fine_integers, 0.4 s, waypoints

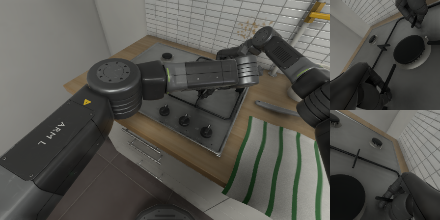R 712 -253 197, 4 14 -99, 79 61 12, 0, tips 7 50 118, 19 40 119, 6 45 63, -10 43 56, -22 42 51. L 534 -141 204, 3 15 -99, -92 -39 -9, 0, tips 16 -40 124, 16 -52 126, 6 -45 63, -10 -43 56, -22 -41 51. Base. Head 0 45. Camera 116 -2 611, 64 0 -76, 0 -100 0
71193,-25346,19718,-13647,-27885,-2226,0,730,4982,11819,1908,3970,11928,630,4486,6279,-1012,4324,5603,-2176,4160,5094,53435,-14068,20374,-25035,16528,766,0,1613,-3969,12359,1647,-5235,12579,634,-4511,6260,-1003,-4332,5560,-2173,-4149,5079,0,0,0,25,7851

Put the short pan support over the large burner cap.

71133,-25414,19992,-13642,-27874,-2237,1195,1378,2842,12402,1409,7232,12469,631,4354,7244,-1006,4076,6365,-2080,3939,5738,53295,-14166,20554,-25001,16658,890,1416,1511,-2735,12445,1441,-6765,12528,634,-4311,6960,-998,-4088,6319,-2079,-3949,5709,23,31,-1,73,7837
